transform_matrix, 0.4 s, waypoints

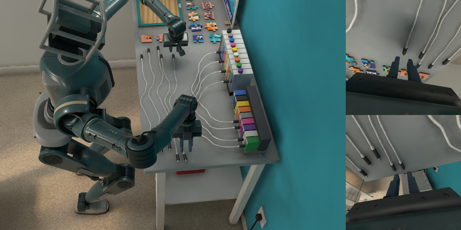R 431 -274 64, -1 -34 -94, 100 -2 0, 21. L 445 273 65, 1 34 -94, -100 1 -1, 21. Base. Camera 260 -1014 1348, 9 57 -81, 99 -11 3
right matrix: 0.014 1.000 -0.007 0.431 0.940 -0.016 -0.341 -0.274 -0.341 -0.002 -0.940 0.064; gripper: 0.021
left matrix: -0.011 -1.000 0.010 0.445 -0.941 0.014 0.339 0.273 -0.339 -0.005 -0.941 0.065; gripper: 0.021
base: 0.000 0.000 0.000

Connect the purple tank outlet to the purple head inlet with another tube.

right matrix: -0.113 0.993 0.039 0.431 0.933 0.120 -0.339 -0.272 -0.341 -0.002 -0.940 0.014
left matrix: -0.007 -1.000 0.006 0.442 -0.940 0.008 0.340 0.273 -0.340 -0.003 -0.940 0.013
